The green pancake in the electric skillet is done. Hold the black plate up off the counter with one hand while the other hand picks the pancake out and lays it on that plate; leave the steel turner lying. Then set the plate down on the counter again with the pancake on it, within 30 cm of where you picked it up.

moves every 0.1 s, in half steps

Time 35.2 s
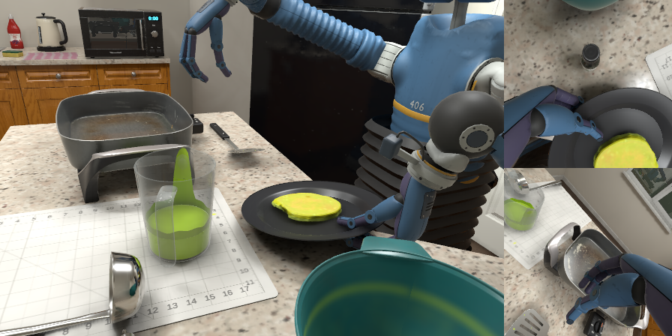C525 R484536451518598507410519462040t515514644i523569642m506569642r489570638e513497579 L547581374441556558471418550003t515464645i523444643m505446643r490446638e692556349

hold
R499494507 L504492505
hold
hold
hold
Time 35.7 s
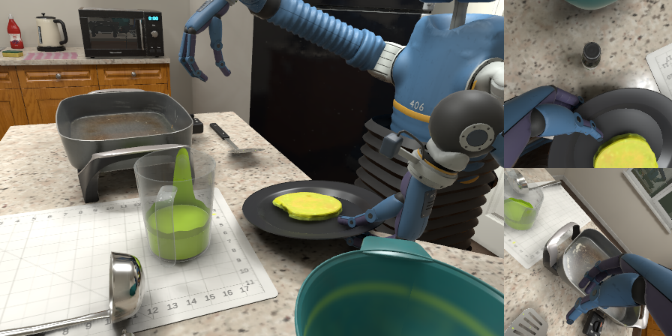C525 R484535452518598507410519462040t515514644i523569642m506569642r489570638e513496580 L548581374441557558471418550003t515464645i523444643m505446643r490446638e692556349

L499496502498500493500t500492499i499508497m500503499r500503499
L499494502495498486500t500501500i500501500m500501500r500500501
L499494502495496484500i500499500m500499500r500499500
L500494500495496484500t500501500
L500494500496498482500i500499499m500499499r500500499
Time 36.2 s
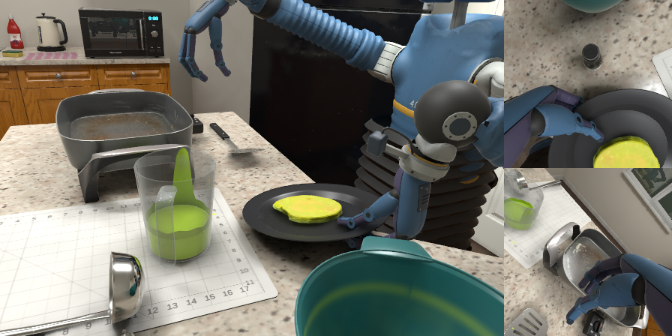C525 R484535452518598507410519462040t515514644i523569642m506569642r489570638e513497580 L547582373447565554461424552007t514465645i524443643m505444644r490443639e685557348

L500494500495498484500t500501500i500499499m500499499r500500499
L503494500495498486500t500506501i500495500m500496499r500496499
L503494500494498488500t500511501i499492500m500492499r500492499
L504494498493498489500t500515500i499489499m501489498r500491498
L507496498493500492500t500515499i499489499m501488498r500489498
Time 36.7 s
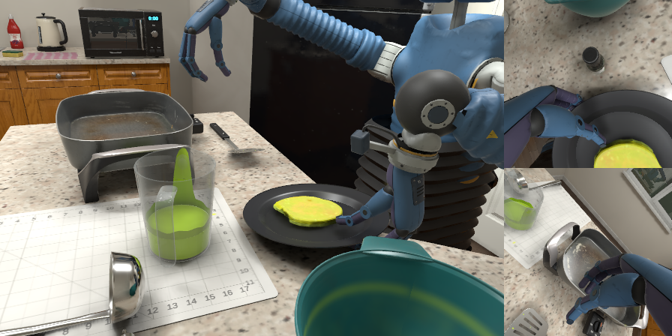C525 R484535451518598507410519462040t515514644i523569642m506569642r489570638e513496580 L548582373454573551451432555023t514473646i523435643m505436643r490436639e679557348

L507496498495500494500t500511499i499491499m501491498r500491497
L508494496494500495500i500497499
L513494490495500496500i500501500
L520494480m500502499
L528492474i500503500m500504500
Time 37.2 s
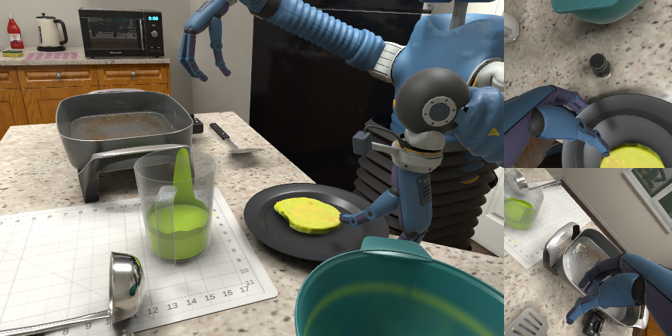C525 R484535452518598507410519462040t515514644i523569642m506569642r489570638e513496580 L551582370458577547448437557047t514487644i523426642m506424641r489423636e680556348

L532490469502500501500m500505501r500502500
L534482466i500503500m500505501r500503501e536484500
L534470466m500504501r500505501
L532454469r500504501
L529442469i500501500
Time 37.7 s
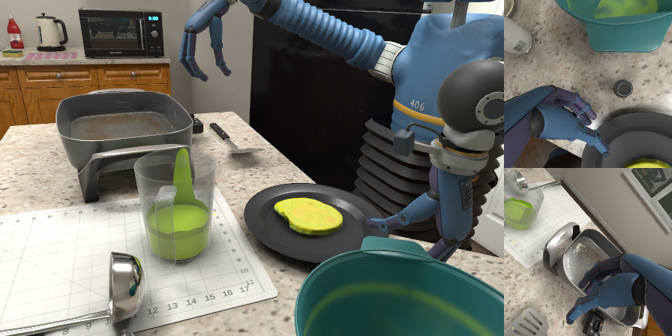C525 R484535452518598507410519462040t515514644i523569642m506569642r489570638e513496580 L559577360457577548449436557042t514487644i523429642m506431642r489428637e688552348

R500498503 L526432472m500499500
L522430479
L514438488
L509452495
L506470499
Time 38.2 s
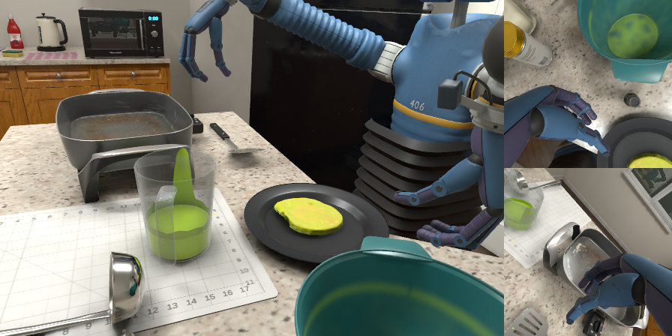C525 R484536452518598507410519462040t515514644i523569642m506569642r489570638e513497580 L564562354457577548449436557042t514487644i523430642m506430642r489429637e689549348

hold
hold
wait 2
L500496503
L499496502
hold
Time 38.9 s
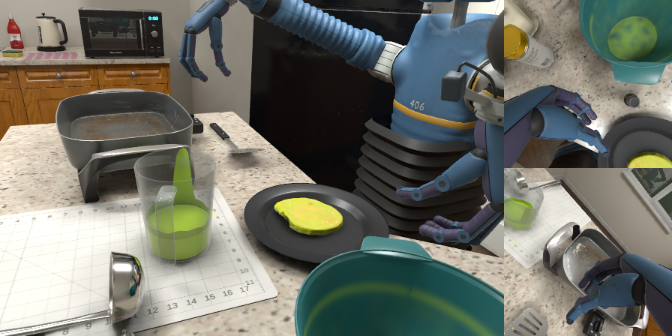C525 R484536452518598507410519462040t515514644i523569642m506569642r489570638e513496580 L564561354457577548449436557042t514487644i523430642m506430642r489429637e689549348

L500496503
hold
hold
hold
hold
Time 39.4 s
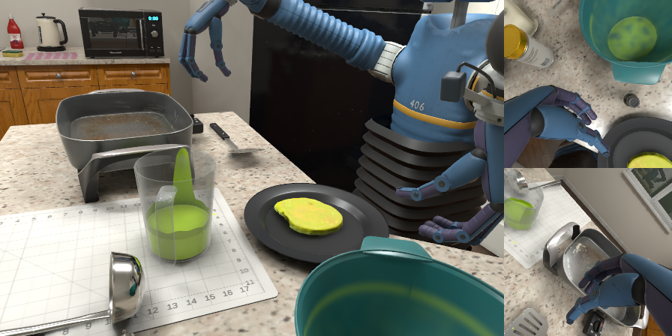C525 R484536452518598507410519462040t515514644i523569642m506569642r489570638e513496580 L564561354457577548449436557042t514487644i523430642m506430642r489429637e689549348

hold
hold
hold
hold
hold
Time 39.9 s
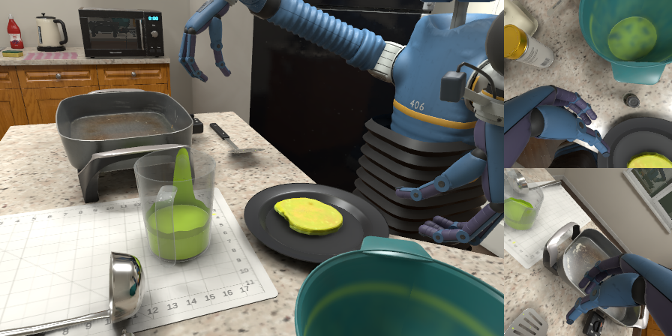C525 R484536452518598507410519462040t515514644i523569642m506569642r489570638e513496580 L564561354457577548449436557042t514487644i523430642m506430642r489429637e689549348

done
